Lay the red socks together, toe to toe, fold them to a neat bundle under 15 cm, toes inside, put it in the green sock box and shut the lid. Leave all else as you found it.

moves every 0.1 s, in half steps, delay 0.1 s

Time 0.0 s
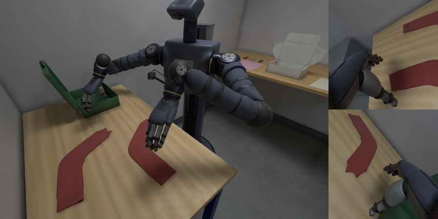C534 R412606424500600500445500416096t515488623i521606624m504606625r487607622l472604602e406590516 L495594351500600500555500584096t515512623i521394624m504394625r487393622l472396602e580582362

hold
B499500503
B497500511
B495500522
L504498500 B492500533
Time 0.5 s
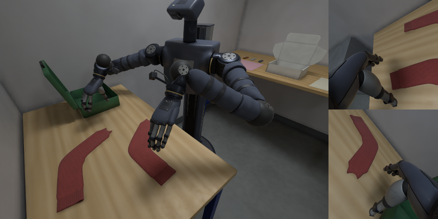C534 R415606421500600500448500415096t515488623i521606624m504606625r487607622l472604602e406590513 L500594351500600500552500585096t515512623i521394624m504394625r487393622l472396602e585582364

R504498498 B489500543
B487499552
L502500502 B485499560
B484499566
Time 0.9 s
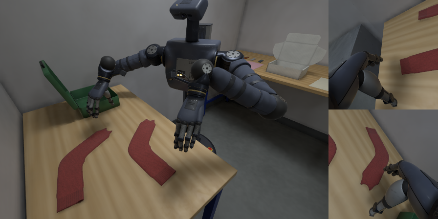C534 R429606407500600500461500408096t515488623i521606624m504606625r487607622l472604602e407590497 L524594351500600500539500592096t515512623i521394624m504394625r487393622l472396602e606582377

R502500500 L502500500 B482499572
B481499577
B480498579
L502498502 B480498580
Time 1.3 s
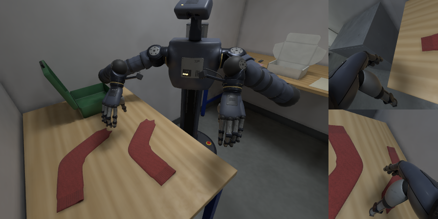C534 R454606391500600500483500401096t515488623i521606624m504606625r487607622l472604602e412590473 L559594358500600500517500599096t515512623i521394624m504394625r487393622l472396602e633582402

B480498579
B481498577
B481499574
B482499569
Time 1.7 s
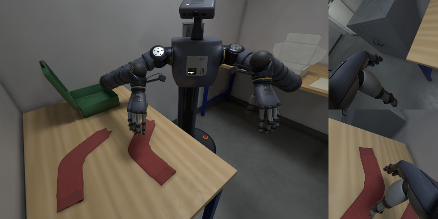C534 R483606381500600500507500400096t515488623i521606624m504606625r487607622l472604602e423590451 L593594373500600500494500600096t515512623i521394624m504394625r487393622l472396602e654582433

B484499563
L498500500 B487499556
B489499547
R498500498 B491499538
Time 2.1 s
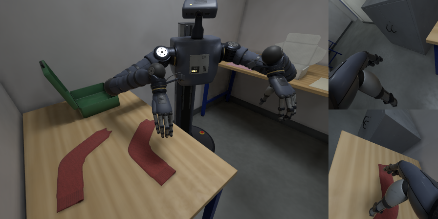C534 R506606378500600500524500403096t515488623i521606624m504606625r487607622l472604602e434590437 L615594389500600500477500597096t515512623i521394624m504394625r487393622l472396602e665582458

B493499527
R496500500 L496500500 B495499516
L496500498 B499500507
B507500501
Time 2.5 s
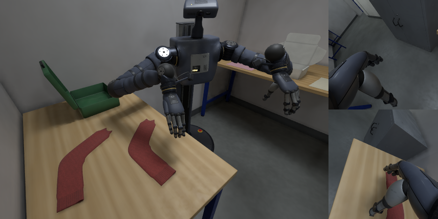C534 R512606378500600500529500404096t515488623i521606624m504606625r487607622l472604602e438590433 L621594395500600500471500596096t515512623i521394624m504394625r487393622l472396602e668582467

B519500500
R500502496 B531500501
B542500502
B551500502
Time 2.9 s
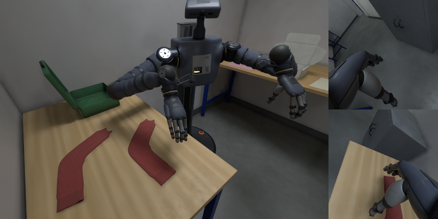C534 R515606367500600500529500404096t515488623i521606624m504606625r487607622l472604602e440589422 L623594383500600500472500596096t515512623i521394624m504394625r487393622l472396602e671582455

B559500502
B563500502
B565500501
B564500501
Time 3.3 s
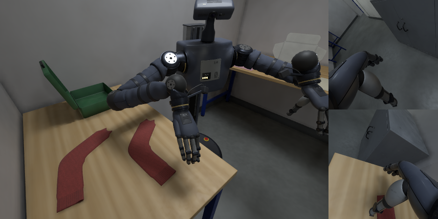C534 R523606341500600500529500404096t515488623i521606624m504606625r487607622l472604602e448590396 L632594358500600500471500596096t515512623i521394624m504394625r487393622l472396602e678582430

B561500500
B555500500
B547500500
B538500500
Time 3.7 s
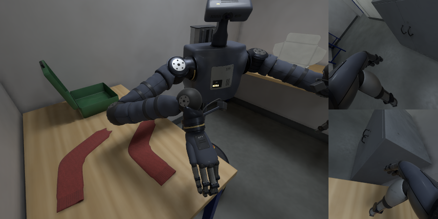C534 R530607318500600500529500404096t515488623i521606624m504606625r487607622l472604602e455590373 L639595334500600500471500596096t515512623i521394624m504394625r487393622l472396602e685582407

B526500500
B513500500
B504500497
B500500490
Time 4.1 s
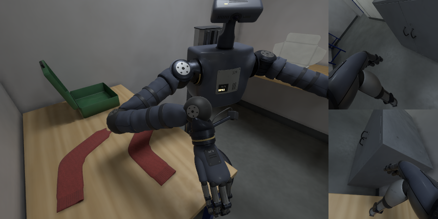C534 R533606311500600500529500404096t515488623i521606624m504606625r487607622l472604602e458590366 L641594328500600500471500596096t515512623i521394624m504394625r487393622l472396602e688582400

B499500482
B499500473
L498500496 B500500466
B500500459
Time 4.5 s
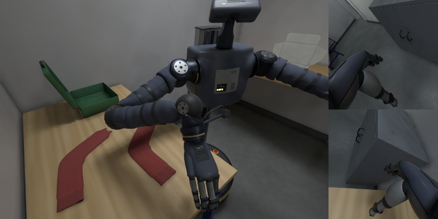C534 R522606314500600500522500402096t515488623i521606624m504606625r487607622l472604602e452590374 L632594323500600500478500598096t515512623i521394624m504394625r487393622l472396602e683582392

R498500502 B500500452
L498500500 B500500446
R498500500 B500500440
R498500500 L498500500 B500500435
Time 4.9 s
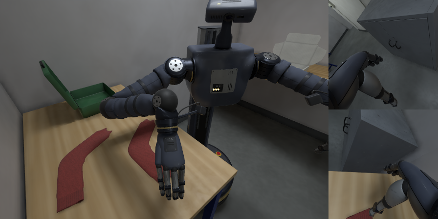C534 R501606323500600500507500400096t515488623i521606624m504606625r487607622l472604602e441589393 L610594314500600500494500600096t515512623i521394624m504394625r487393622l472396602e672582374

B500500429
B500500425
B500500422
B500500420
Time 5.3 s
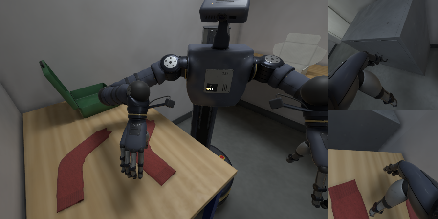C534 R474606340500600500484500401096t515488623i521606624m504606625r487607622l472604602e431589422 L579594307500600500516500599096t515512623i521394624m504394625r487393622l472396602e652582352

B500500418
B499500416
L498500502 B499500416
R500498502 B500500416
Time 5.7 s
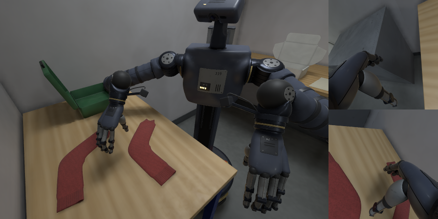C534 R449606366500600500460500408096t515488623i521606624m504606625r487607622l472604602e428589457 L543594309500600500540500592096t515512623i521394624m504394625r487393622l472396602e625582334

B500500418
R500500500 B500500420
B500500424
L502498500 B500500427
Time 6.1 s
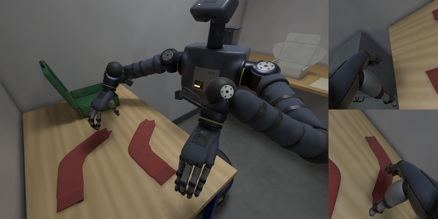C534 R432606397500600500440500420096t515488623i521606624m504606625r487607622l472604602e433589490 L509594319500600500561500580096t515512623i521394624m504394625r487393622l472396602e595582323

B500500432
B500500437
B500500443
L502500500 B500500449
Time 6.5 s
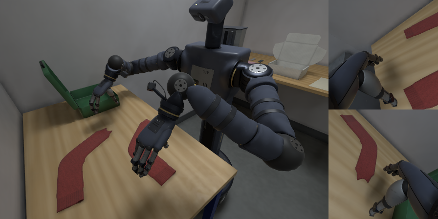C534 R424606423500600500425500433096t515488623i521606624m504606625r487607622l472604602e443589514 L485594332500600500575500566096t515512623i521394624m504394625r487393622l472396602e570582319

R502500498 B500500456
L502500498 B500500464
L502500498 B500500472
R500498498 B500500479
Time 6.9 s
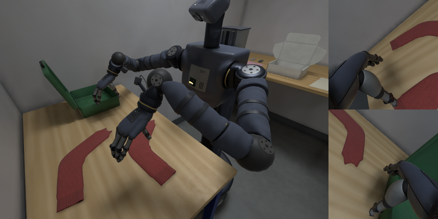C534 R422606439500600500418500442096t515488623i521606624m504606625r487607622l472604602e450589527 L472594341500600500582500558096t515512623i521394624m504394625r487393622l472396602e555582320

B500500487
R500500498 L502500498
hold
hold
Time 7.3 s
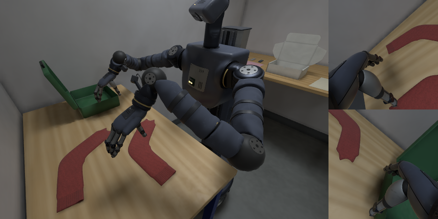C534 R422606442500600500417500444096t515488623i521606624m504606625r487607622l472604602e452590530 L469594343500600500583500556096t515512623i521394624m504394625r487393622l472396602e552582320

hold
hold
R501498484500494500500t500504501i500496501m500495500r500495500l500497502 L484502493500506500500t500495501i500504501m500505500r500505500l500503502
R504494464500488500500t500511501i500488501m500488500r500488500l500491505 L463506482500512500500t500489501i500512501m500512500r500512500l500509505
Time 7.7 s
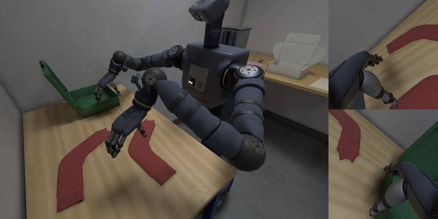C534 R422606441500600500418500443096t515489623i521604625m504605625r487605622l472604603e451590528 L468594343500600500584500554096t515511623i521396625m504395625r487395622l472396603e552582320

R506492440500480500500t500511501i500486501m500488500r500488500 L436510470500518500500t500488501i500514501m500512500r500512500
R507488421498474502500t500512500i500489500m500488500r500488500l501491504 L417512459500524502500t500487500i500511500m500512500r500512500l501509504
R509486411498470502500t500512500i500489500m500488500r500488500l501490503 L407512455498528504500t500488500i500511500m500512500r500512500l501510503
R509488407498468502500t500512500i500489500m500488500r500488500l500490502 L403514454498528504500t500488500i500511500m500512500r500512500l500510502
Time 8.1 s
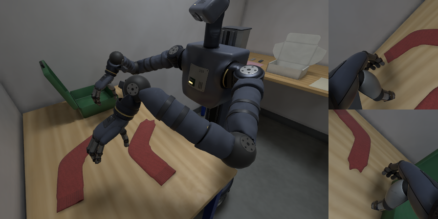C534 R423604425499600499430499429068t515505624i521587626m504588625r488588622l473591609e446593514 L452597335500600500592500539067t515494624i521413626m504412625r488411622l473409609e545582323

R509496407498468502500t500512500i500489500m500488500r500488500l500488501 L403522454498528504500t500488500i500511500m500512500r500512500l500512501
R507506411498470500500t500511500i500488500m500488500r500488500l500489500 L407532453498526504500t500489500i500512500m500512500r500512500l500512500
R503528420498476500500t500510500i500495500m500490500r500493500l500490500 L417552457498522504500t500491500i500511500m500512500r500512500l500511500
R498552432498482502500t500507500i500494500m500495500r500495500l500496500e505530454 L432570460500518504500t500492500i500506500m500505500r500505500l500504500
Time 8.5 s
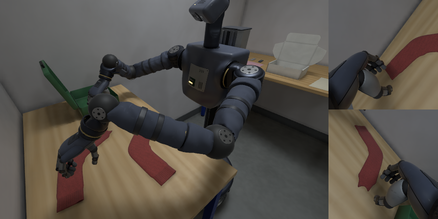C534 R424606406499600499447499415039t515519625i521574626m504573625r488574622l472576609e443594499 L432604325499600500598501521038t515480624i521428626m504427625r488427622l473425609e533581331

R495572450498488502500t500503500m500497500r500497500l500497500e512538471 L450584467500512502500t500498500i500504500m500504500r500504500l500504500
R494580466498492500500e515538487 L468586474498506502500t500497500
R493568480t501508498i500495499m500497499 L483570485t500496499i500504499m500503499
R495546490t500501500i500500499m500499500 L493548490t500498500i500500499m500501500
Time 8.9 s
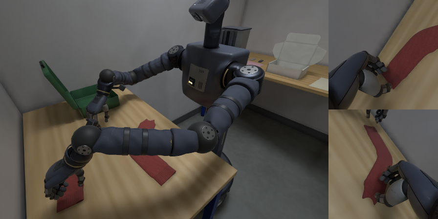C534 R423621398499600498453498412031t515524624i521569625m504570625r488571622l472573609e445602494 L424621320498600500599502515029t515476624i521432625m504432625r488431622l472429609e527585337

R500524498i500501500m500501500 L498522494i500499500
hold
Rm500501500 L500500502
hold
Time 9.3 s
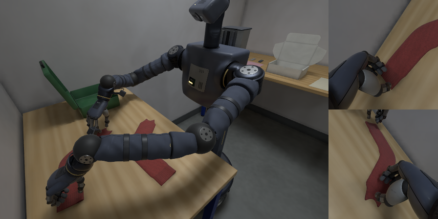C534 R423624397499600498453497412032t515523624i521570625m504571625r488571622l472573609e446603495 L424624319497600500599503515029t515475624i521431625m504432625r488431622l472429609e527586337

hold
hold
R498518500 L500516500
R498534500 L500532500
R498540500 L500540500500502500500
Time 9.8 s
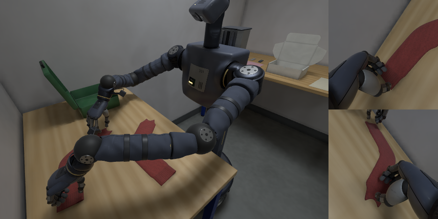C534 R423627397499600498452498412032t515523624i521570625m504571625r488571622l472573609e447604495 L424626319497600499599503515029t515475624i521431625m504432625r488431622l472429609e527587338

R498534500500498500500 L500536498
R500522500 L502522498
hold
hold
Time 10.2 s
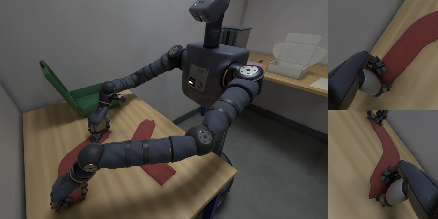C534 R423632397499600498453497412032t515524624i521570625m504570625r488571622l472573609e448606496 L424632319497600499599503514028t515475624i521431625m504432625r488431622l472429609e527589339

hold
R500506498t500505500i500495500m500495500r500495500l500495500 Lt500495500i500505500m500505500r500505500l500505500
R498506496 L496506498
R498506494t500505500i500494500m500495500r500495500l500495500 L494508498t500495500i500506500m500505500r500505500l500505500
R496506494t500505500i500494500m500495500r500495500l500494500 L494510498t500495500i500506500m500505500r500505500l500506500
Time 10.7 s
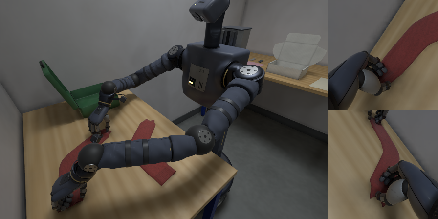C534 R422632397499600498453497412024t515527624i521565626m504566625r488566622l472568609e447606495 L424632319497600499599503514020t515472625i521436626m504437625r488436622l472434609e526589339

R496506494t500505500i500494500m500495500r500495500 L494510498t500495500i500506500m500505500r500505500l500506500
R496508492t500505500i500494500m500495500r500494500l500494500 L494512498t500493500i500506500m500505500r500505500l500506500
R496508492t500505500i500494500m500495500r500494500l500494500 L494512498t500493500i500506500m500505500r500505500l500506500
R496508492t500505500i500494500m500495500r500494500l500494500 L494512498t500492499i500506500m500505500r500505500l500506500
